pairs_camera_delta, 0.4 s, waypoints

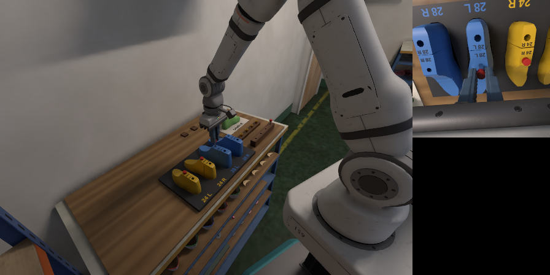R 35 5 754, 7 81 58, -66 48 -58, 12. Base. Camera 589, -8 -81 -58

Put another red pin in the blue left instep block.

position x=+0 y=+3 z=+2 rotation rx=+0.2 ry=+0.0 rz=-0.1 grip=+21 | base forward=+0 left=+0 turn_left=+0.0
